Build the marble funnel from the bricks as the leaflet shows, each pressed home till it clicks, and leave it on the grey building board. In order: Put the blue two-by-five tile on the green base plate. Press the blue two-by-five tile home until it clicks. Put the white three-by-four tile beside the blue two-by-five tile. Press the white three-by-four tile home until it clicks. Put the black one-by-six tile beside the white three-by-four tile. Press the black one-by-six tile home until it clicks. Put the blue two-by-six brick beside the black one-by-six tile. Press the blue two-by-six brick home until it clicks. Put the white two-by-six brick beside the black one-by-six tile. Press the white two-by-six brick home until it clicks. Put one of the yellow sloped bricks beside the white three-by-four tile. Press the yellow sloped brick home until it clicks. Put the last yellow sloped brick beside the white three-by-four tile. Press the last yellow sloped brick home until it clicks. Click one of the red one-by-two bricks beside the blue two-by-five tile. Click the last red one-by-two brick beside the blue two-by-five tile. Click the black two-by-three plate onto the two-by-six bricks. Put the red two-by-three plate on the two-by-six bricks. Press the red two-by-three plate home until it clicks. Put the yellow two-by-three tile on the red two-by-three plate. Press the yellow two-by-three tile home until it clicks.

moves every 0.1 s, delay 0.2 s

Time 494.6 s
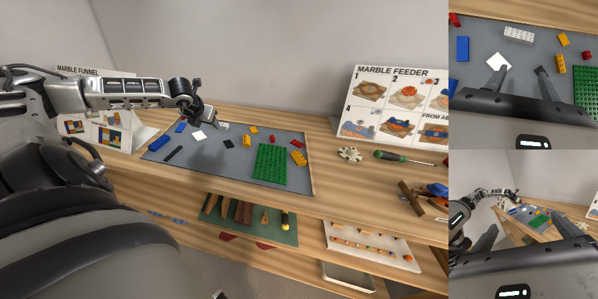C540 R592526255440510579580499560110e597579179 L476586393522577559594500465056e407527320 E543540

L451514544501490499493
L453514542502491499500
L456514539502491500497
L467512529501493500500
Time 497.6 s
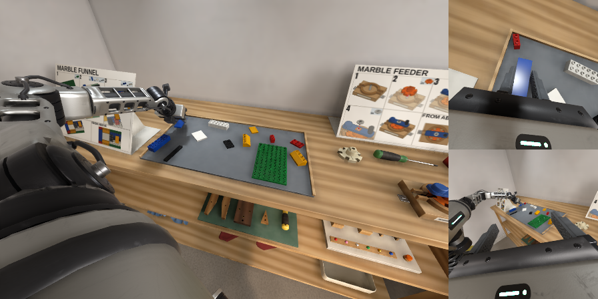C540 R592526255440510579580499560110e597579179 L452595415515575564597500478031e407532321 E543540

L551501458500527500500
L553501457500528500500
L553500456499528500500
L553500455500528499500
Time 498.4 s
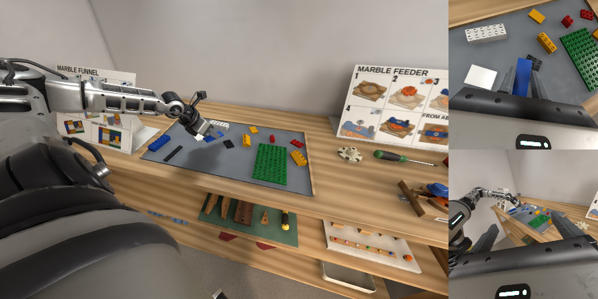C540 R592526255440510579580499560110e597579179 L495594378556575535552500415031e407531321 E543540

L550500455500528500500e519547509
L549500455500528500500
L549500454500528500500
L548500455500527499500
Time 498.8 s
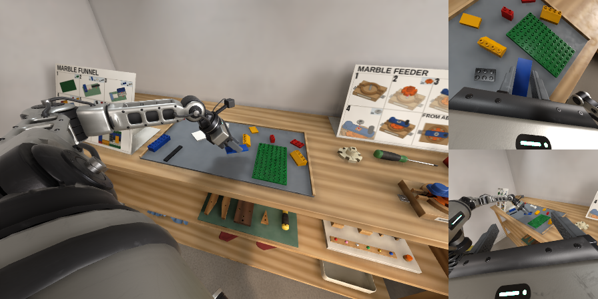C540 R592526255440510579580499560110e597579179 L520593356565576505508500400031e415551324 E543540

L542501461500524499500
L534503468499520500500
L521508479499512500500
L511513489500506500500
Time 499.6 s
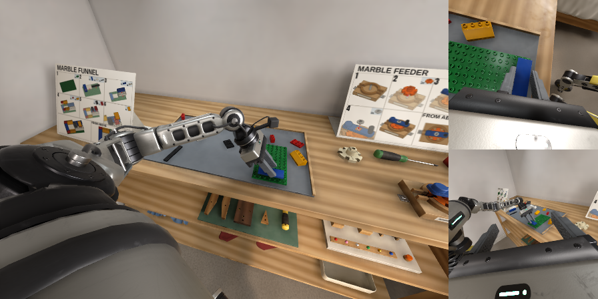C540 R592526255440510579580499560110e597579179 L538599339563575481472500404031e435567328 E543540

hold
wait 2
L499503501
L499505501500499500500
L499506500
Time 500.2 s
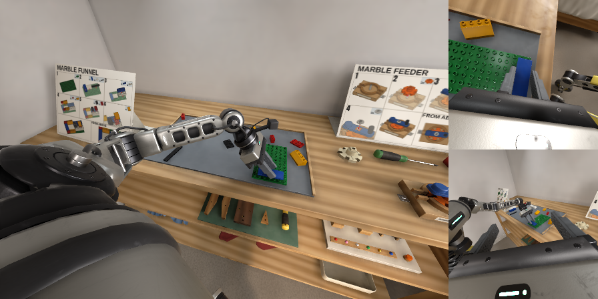C540 R592526255440510579580499560110e597579179 L538600339563575481472500404031e435567328 E543540

L500505500
L500504500
L500504500
L499503500
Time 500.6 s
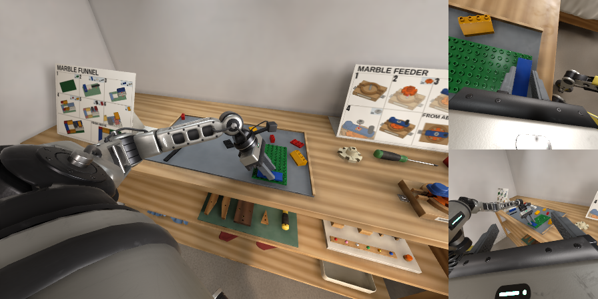C540 R592526255440510579580499560110e597579179 L538602339563575482473500404031e434568328 E543540

L498503500
L499503499
L499503498
L501504498
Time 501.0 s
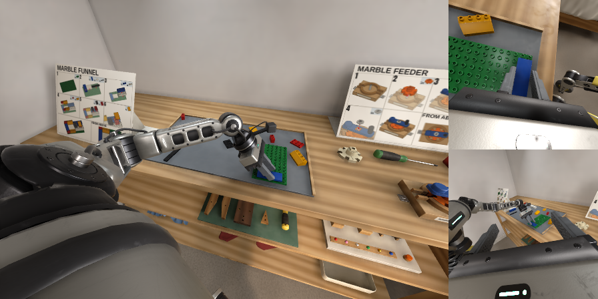C540 R592526255440510579580499560110e597579179 L538602339564575482473500404031e434568328 E543540

L502503499
L502503501
L502503502
L501503502
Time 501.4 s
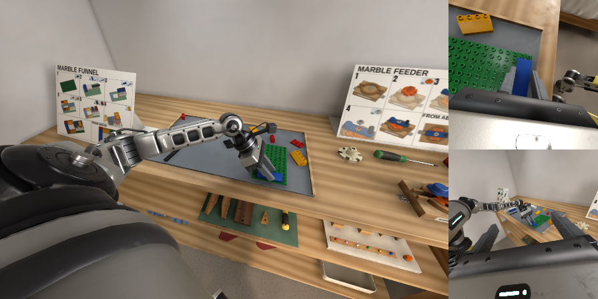C540 R592526255440510579580499560110e597579180 L538602339563575482473500404031e434568328 E543540

L500503502
L500502501
L500502500501500500510
L500502500501500500506
hold
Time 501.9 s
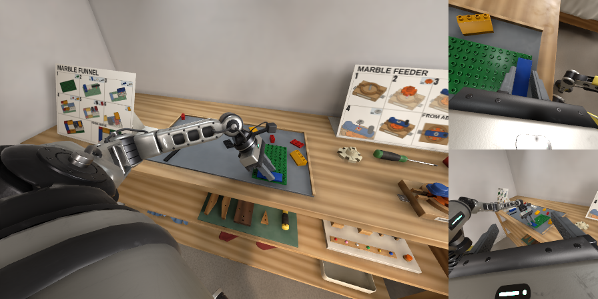C540 R592526255440510579580499560110e597579179 L538602339564575482473500404031e434568328 E543540

hold
L500499500
L500495500
L500491500
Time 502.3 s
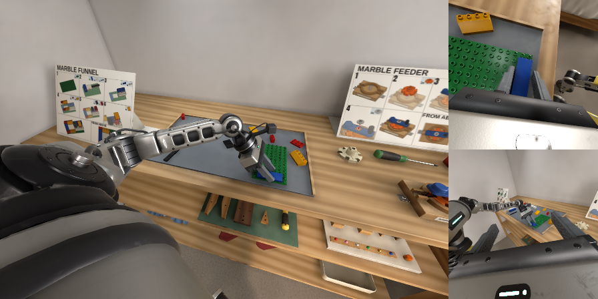C540 R592526255440510579580499560110e597579179 L538603339564575482473501404037e434568327 E543540

L500492500
L500496501
hold
hold
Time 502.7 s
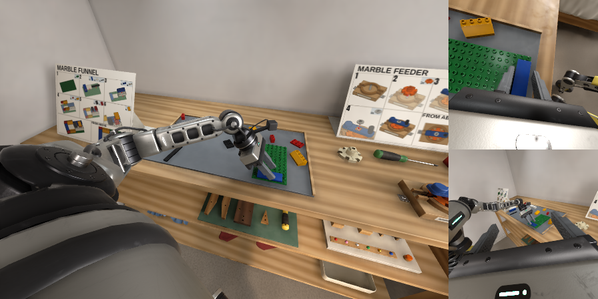C540 R592526255440510579580499560110e597579179 L538600339564575482473501404037e434567328 E543540

L500500499499500500463
hold
hold
hold
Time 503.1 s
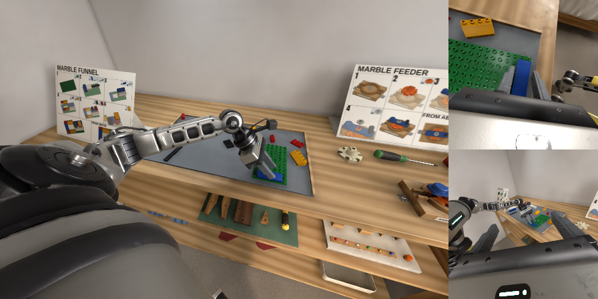C540 R592526255440510579580499560110e597579179 L538600339564575482473500404005e434567328 E543540

hold
L500503500
L500505500
L500505500
L500505500
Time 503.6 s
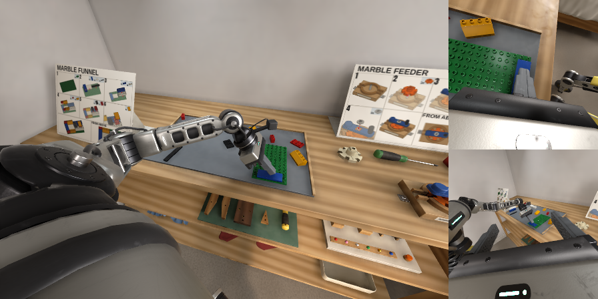C540 R592526255440510579580499560110e597579179 L538601339564575482473500404000e434568328 E543540

L499508500500500501500
L499511499500500502500
L498516498500500504500
L497520497500501505500
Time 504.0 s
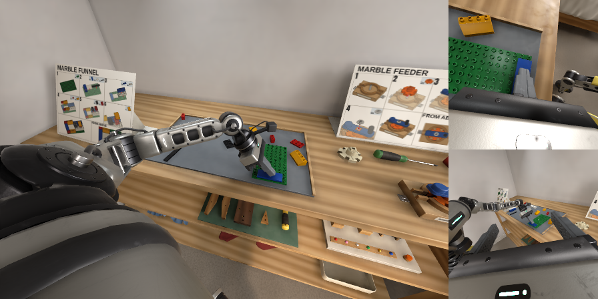C540 R592526255440510579580499560110e597579180 L538602339564575482473500404000e434568328 E543540

L497523497499501505500
L496524496499501505500
L496525496
L496525496498500506500
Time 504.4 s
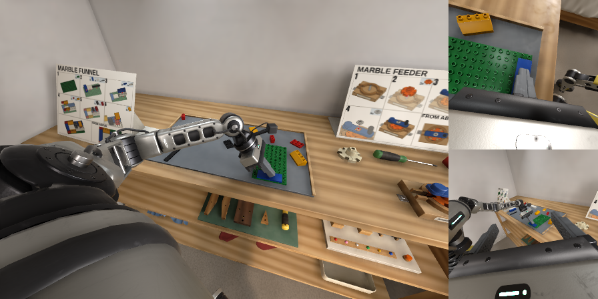C540 R592526255440509579580498560110e597580180 L538603340563576483472501404000e435568328 E543540

hold
hold
L498511498499500503500
L499498500500500501500
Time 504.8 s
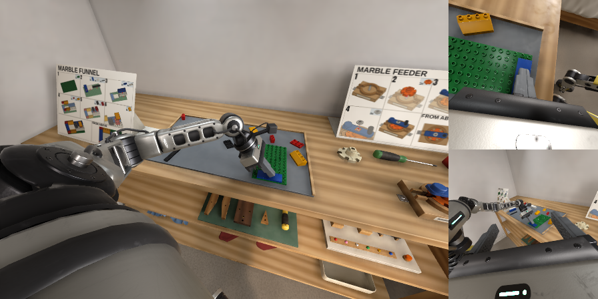C540 R592526255440509579580498560110e597580180 L538603340563576483473501404000e435568328 E543540

L499486501500500500500
L497477503500498500513
L488481513500486500500
L478490525500473500523
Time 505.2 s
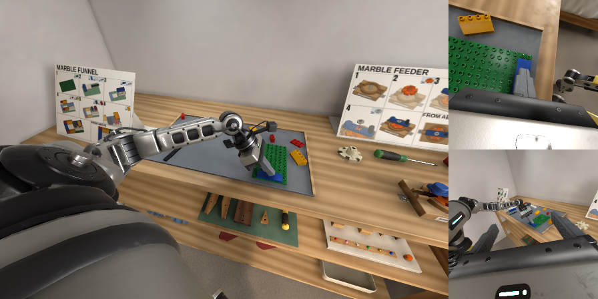C540 R592526255440510579580499560110e597579179 L537598339563575483473501404000e434566328 E543540

L468496533500465500500
L464498536500461500516
L463500537500460500500
L462500537500460500515
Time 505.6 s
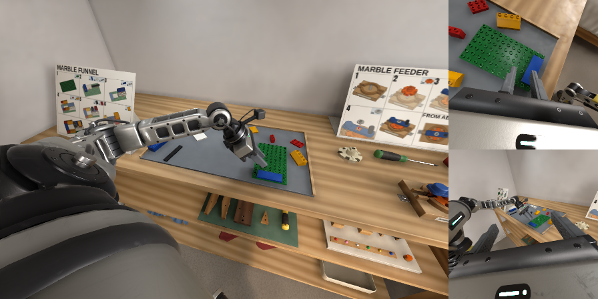C540 R592526255440510579580499560110e597579179 L525595352564576515522501402044e420557326 E543540

L461500537499460500500
L460501537499459500500
L459501537500459500500
L459500537500459500500
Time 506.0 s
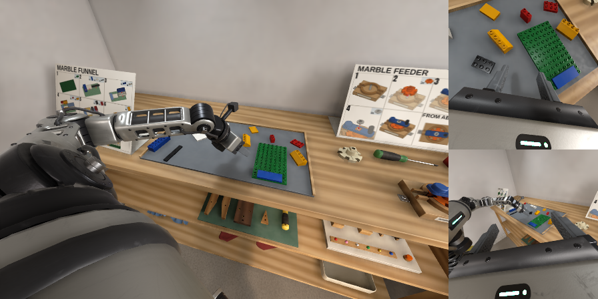C540 R592526255440510579580499560110e597579179 L508595368545576547573500431059e414551323 E543540

L459501537500459500500
L459501537500459500503
L459501535500459500500
L460501533500460500500
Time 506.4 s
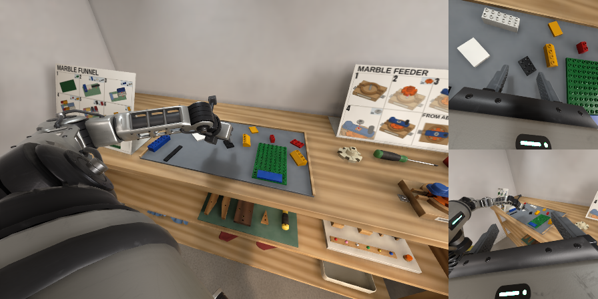C540 R592526255440510579580499560110e597579179 L492594382515575564597500477060e417556324 E543540

L463501530499462501500
L467502526499465501500e526506512
L476503519499474501500e518497511
L485504512500484500500e510494508
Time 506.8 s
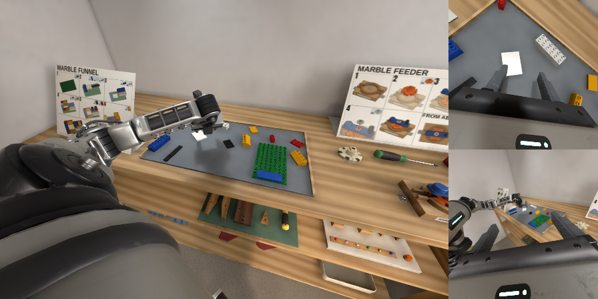C540 R592526255440510579580499560110e597579179 L476594396478576562594500534062e427562327 E543540

L494506505500493500500e504496504
L498506501e500496502
L500505500e499496501
Le499496501
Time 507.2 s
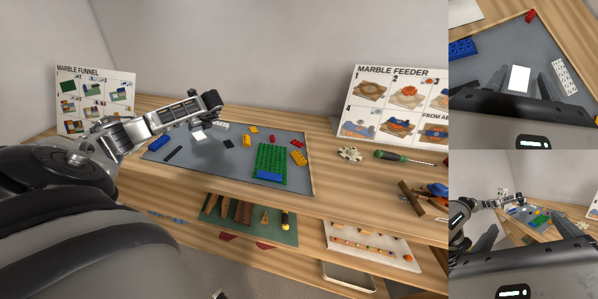C540 R592526255440510579580499560110e597579179 L470596401466575556585500552062e429560329 E543540

hold
hold
L500509499
L499517499
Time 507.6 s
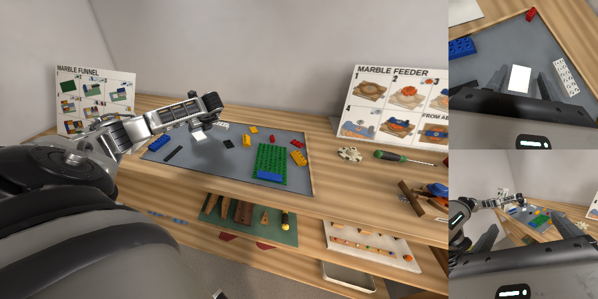C540 R592526255440510579580499560110e597579179 L470597401466575556585500552062e429559330 E543540

L499519499
L500514500
L500508500
hold
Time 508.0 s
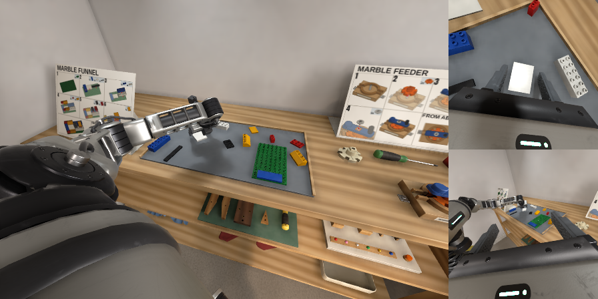C540 R592526255440510579580499560110e597579179 L470604401466575556585500552062e429561329 E543540

hold
L501500500500500500474
hold
hold
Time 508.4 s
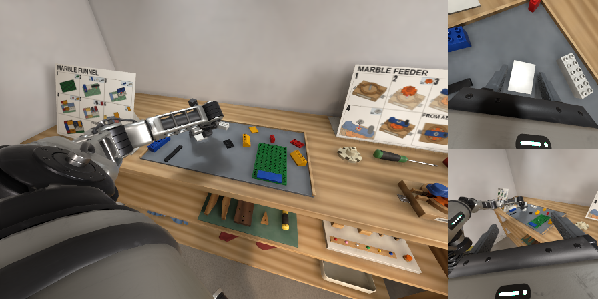C540 R592526255440510579580499560110e597579179 L470605401466575556585500552061e429562329 E543540

hold
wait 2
L500490500
L501480499500501500500
L508474494500503500500
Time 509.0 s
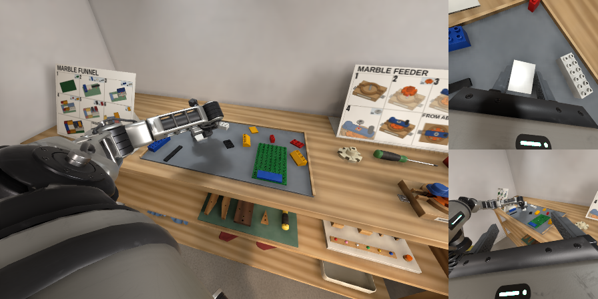C540 R592526255440510579580499560110e597579179 L470603401466575556585500552047e429561329 E543540

L518475488500506500500
L532485478500511500500
L545495470500515500500e508500504
L551500466500517500500e512502505
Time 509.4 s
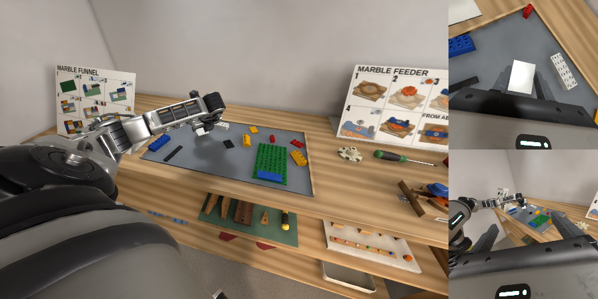C540 R592526255440510579580499560110e597579179 L478594395472575559590500544047e429559330 E543540

L552500465500518500500e517505505
L553501465499518500500e520503506
L552500465499517500500e523499508
L552500465500517500500e525500508
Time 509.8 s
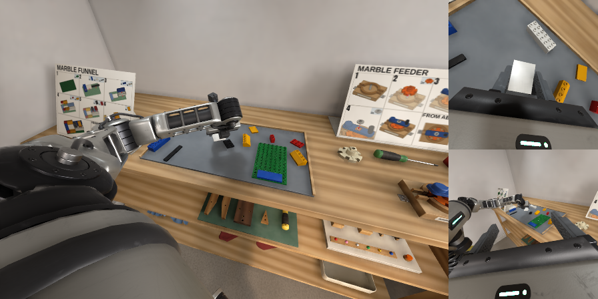C540 R592526255440510579580499560110e597579179 L500594380488575565598500519047e436560332 E543540

L552501464500518500500e528501507
L552501464500518500500e530500506
L551500464500518499500e532496506
L546501468499516499500e529497504
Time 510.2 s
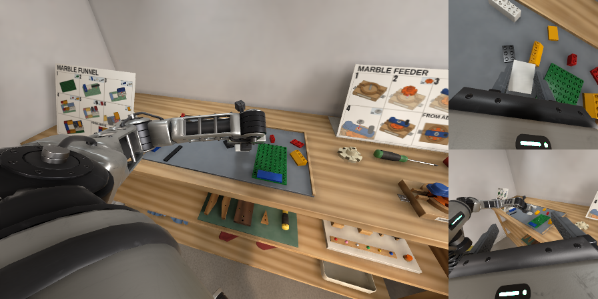C540 R592526255440510579580499560110e597579179 L523594365504575566600501493047e449560335 E543540

L538503474499513500500
L524509483500509500500
L511513492
L503512498
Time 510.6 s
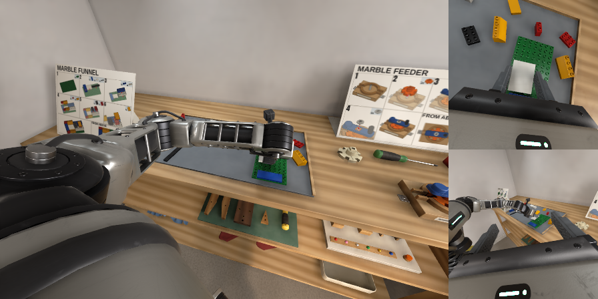C540 R592526255440510579580499560110e597579179 L539596353517575563596500473047e459561336 E543540

L501509499
hold
L500502500
hold
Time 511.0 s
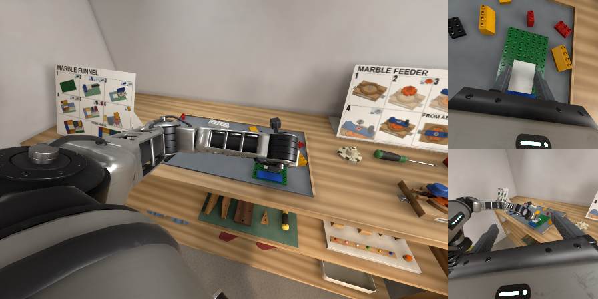C540 R592526255440510579580499560110e597579179 L540600353518575563596500473047e460563335 E543540

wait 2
L500502501
L500504502
L500505502
L500504501
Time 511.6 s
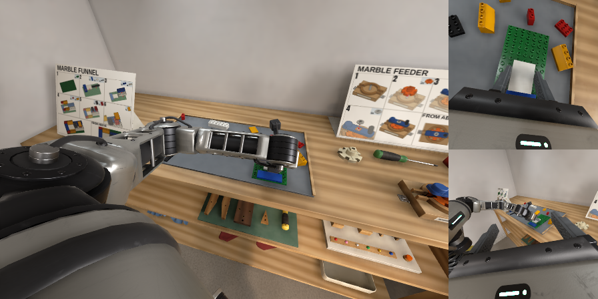C540 R592526255440510579580499560110e597579179 L540601353518575563596500473047e460563335 E543540

L500504500
L500504500
L501503498
L501502497
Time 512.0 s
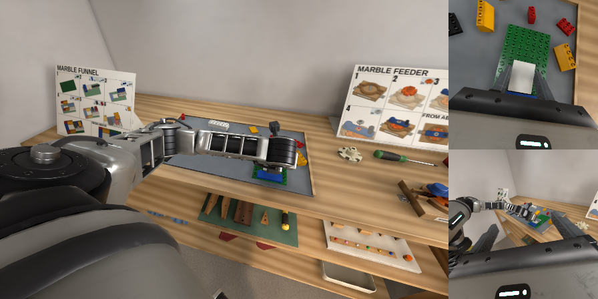C540 R592526255440510579580499560110e597579179 L540602353518575563596500473047e460564335 E543540

hold
L498503499
hold
L497503500
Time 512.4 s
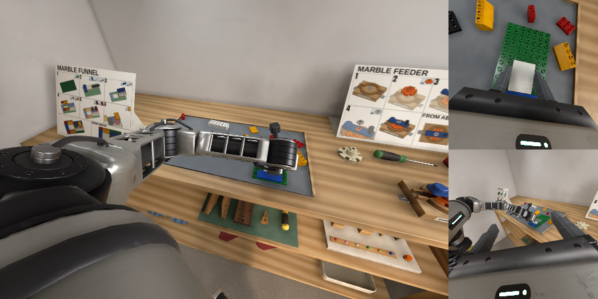C540 R592526255440510579580499560110e597580179 L540602353518575564596500473047e460564335 E543540

L498502500
L499502500500500500510
L500501500500500500506
hold
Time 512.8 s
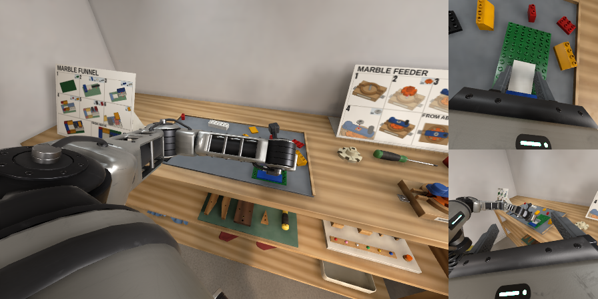C540 R592526255440510579580499560110e597579179 L540603353518575564596500473047e459564335 E543540

hold
hold
L500495500
L500491500
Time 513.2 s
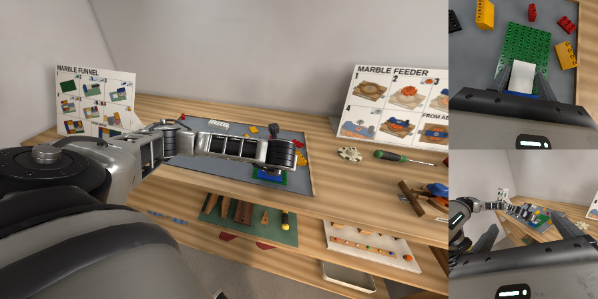C540 R592526255440510579580499560110e597579179 L539603353518575564596500473053e459564335 E543540

L500492500
L501496501
hold
hold
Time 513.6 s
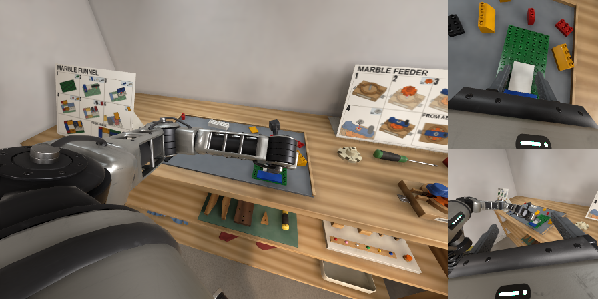C540 R592526255440510579580499560110e597579179 L540600353518575564596500473053e460563335 E543540

L500500500500500500460
L500500500500500500460
L500500500500500500461
hold
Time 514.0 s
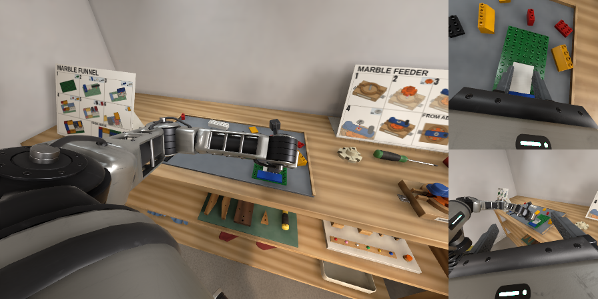C540 R592526255440510579580499560110e597579179 L540600353518575564596500473013e460563335 E543540

hold
L500503500
L500505500
L500506500
L500505500
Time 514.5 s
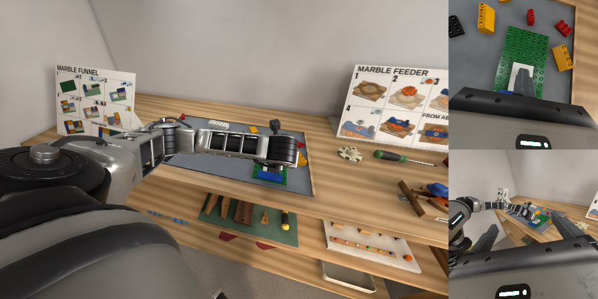C540 R592526255440510579580499560110e597579179 L540601353518575564596500473000e460563335 E543540

L499508499499500501500
L498512499498500502500
L497517498497500503500
L496521498496500503500
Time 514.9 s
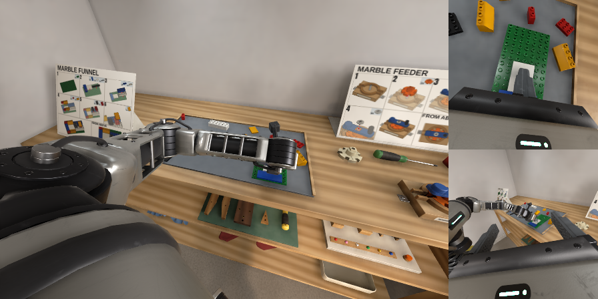C540 R592526255440510579580498560110e597580180 L540602353518575564596500473000e460564335 E543540

L495525498495500504500
L495527497
L495526497
hold
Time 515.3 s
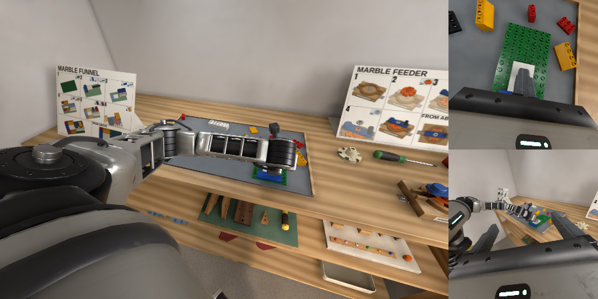C540 R592526255440509579580498560110e597580180 L540603354518575564596500473000e460564335 E543540

hold
L497512499497500502500
L499498500499500501500
L499487500499500500500
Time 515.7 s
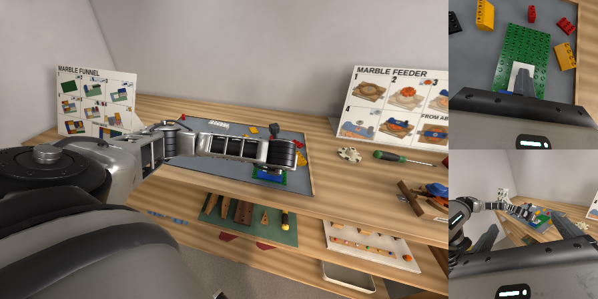C540 R592526255440509579580498560110e597580180 L540603354518575564596500473000e460564335 E543540

L496478501500500500511
L479482506499501500500
L461489511499503500524e455483503
L448495514499503500500e440478499
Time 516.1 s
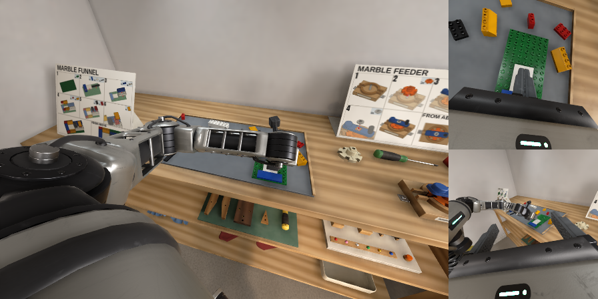C540 R592526255440510579580499560110e597579179 L536596354518575564596500472011e456561336 E543540

L443499514499503500506e435474492
L442500516499504501500
L442500518500504501500
L443500518500503500500
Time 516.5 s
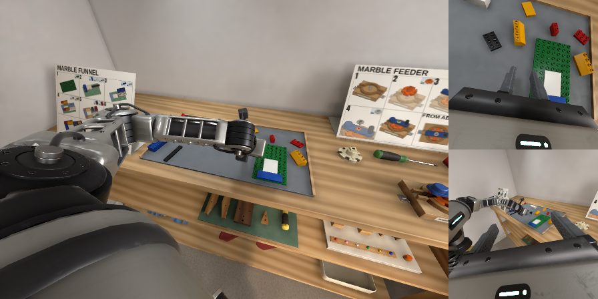C540 R592526255440510579580499560110e597579179 L509595361522576562594500466030e429550333 E543540

L443500518499503500500
L442500517499504500500
L441500515500504500500
L441500511500503501500
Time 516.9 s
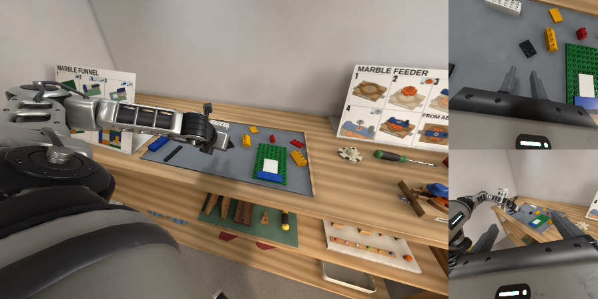C540 R592526255440510579580499560110e597579179 L484595369525576560592500461030e407532320 E543540

L441501507499503501500e480462464
L443500505499503500500e485466465
L448500503500503500500
L461502501500503500500
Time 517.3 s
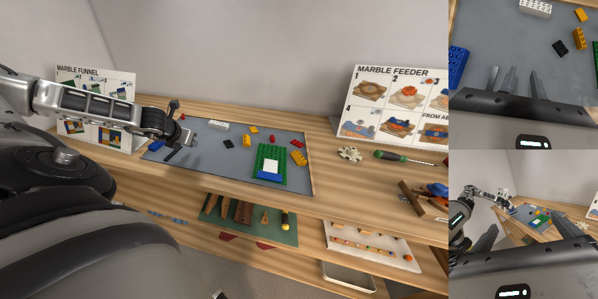C540 R592526255440510579580499560110e597579179 L462595371527577558591500458030e397515304 E543540

L476504501
L489506501
L497507500
L500505500
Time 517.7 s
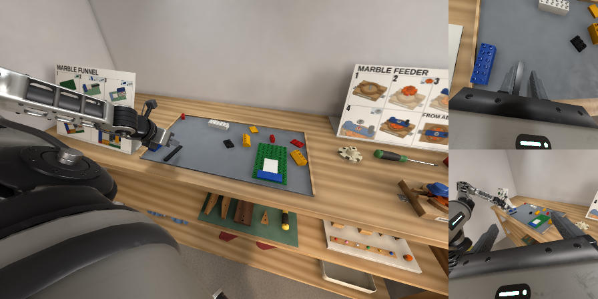C540 R592526255440510579580499560110e597579179 L450596372529577558589500455030e396509299 E543540

hold
hold
L501500500
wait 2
L500508499500501500500
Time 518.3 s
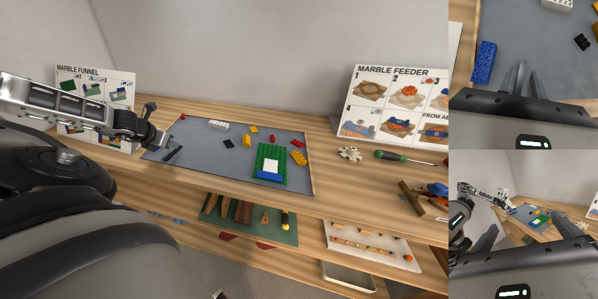C540 R592526255440510579580499560110e597579179 L450597372529577558590500455030e396510299 E543540

L500516499
L499518500
L499514500
L500508500
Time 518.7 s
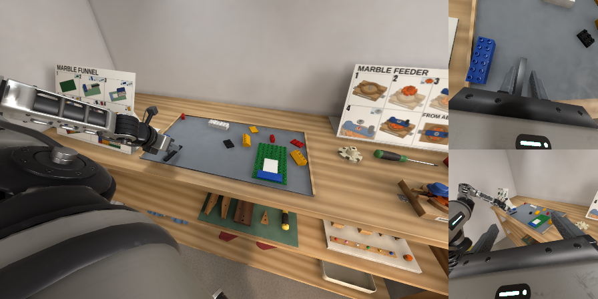C540 R592526255440510579580499560110e597579179 L450602372529577557589500455030e395514301 E543540

hold
hold
L499500499500500500477
hold
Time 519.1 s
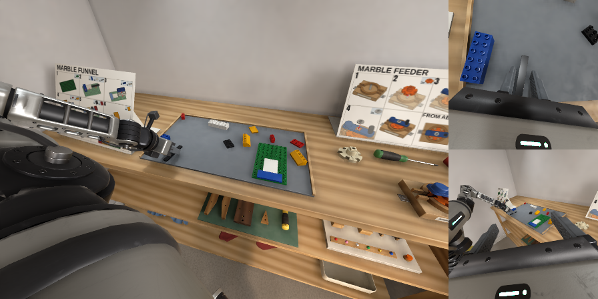C540 R592526255440510579580499560110e597579179 L450605372529577557589500455028e395516301 E543540

L500500500
hold
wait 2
L500489500
L503477500
